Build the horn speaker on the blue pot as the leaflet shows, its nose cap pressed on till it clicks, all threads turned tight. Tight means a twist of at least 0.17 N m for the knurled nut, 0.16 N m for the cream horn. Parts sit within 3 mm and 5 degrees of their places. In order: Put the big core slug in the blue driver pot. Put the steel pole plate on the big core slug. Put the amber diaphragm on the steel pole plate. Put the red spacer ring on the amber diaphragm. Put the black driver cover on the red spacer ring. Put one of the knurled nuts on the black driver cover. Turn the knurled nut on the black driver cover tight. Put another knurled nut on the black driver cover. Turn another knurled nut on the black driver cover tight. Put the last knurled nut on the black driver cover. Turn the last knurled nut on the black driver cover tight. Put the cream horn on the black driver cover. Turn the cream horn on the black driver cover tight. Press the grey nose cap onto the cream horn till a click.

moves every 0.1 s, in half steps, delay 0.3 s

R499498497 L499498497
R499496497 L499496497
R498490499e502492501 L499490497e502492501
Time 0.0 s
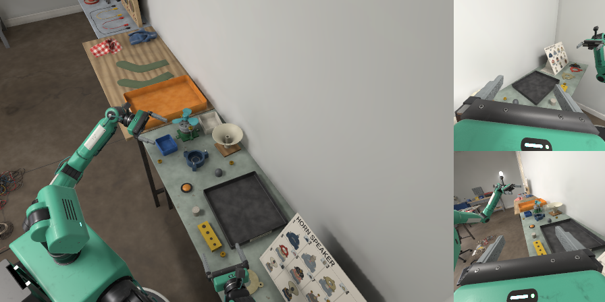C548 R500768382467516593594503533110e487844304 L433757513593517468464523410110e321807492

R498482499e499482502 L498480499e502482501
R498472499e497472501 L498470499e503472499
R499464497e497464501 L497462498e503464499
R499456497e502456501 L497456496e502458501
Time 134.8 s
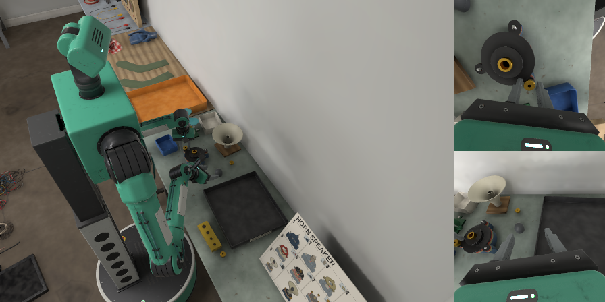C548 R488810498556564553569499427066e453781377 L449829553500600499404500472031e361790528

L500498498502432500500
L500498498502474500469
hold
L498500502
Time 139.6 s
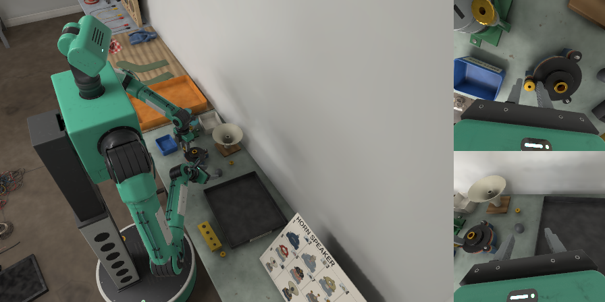C548 R488810498556564552569499428066e453781377 L449829553500600500585500448031e371755600

L498498498500382500500
L498498498502384500500
L498500500502384500500
L500500498500384500500
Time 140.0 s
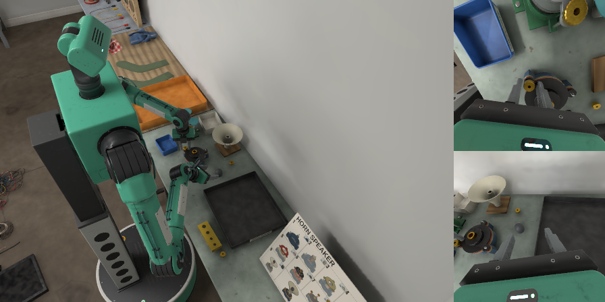C548 R488810498556564552569499428066e453781377 L449829553500600499596500528031e366762593

L500498498500384500500e476544440
L498498500502384500500
L498498500502384500500
L498500500502384500500
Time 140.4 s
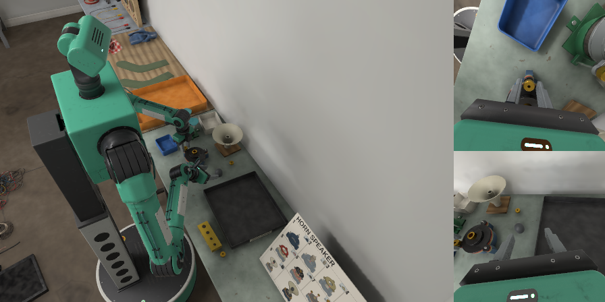C548 R488810498556564552569499428066e453781377 L450829553500600499544501590031e362771583

L498500498500384500500
L498498498500384500500
L500498498502384500500
L500498498502384500500
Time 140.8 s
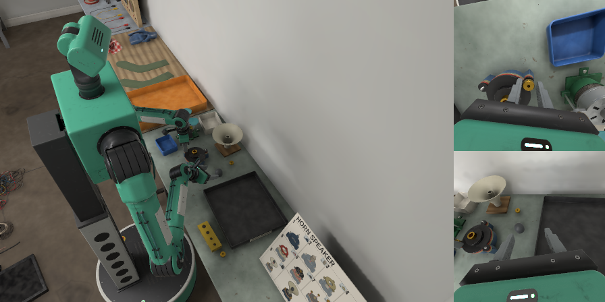C548 R488810498556564552569499428066e453781377 L449829553500600500462500593031e358779567

L498500500502384500500
L498498500502384500500
L498498498502384500500
L500498498502384498500
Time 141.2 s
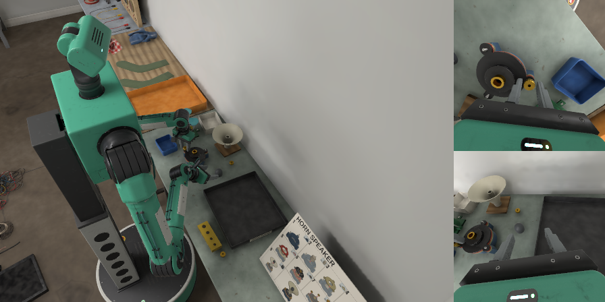C548 R488810498556564552569499427066e453781377 L449829553500600500406500534031e358787547

L498500500502386498500e528508395
L500498500500384500500
L500498500500384500500
L500498498502384500500e550492398
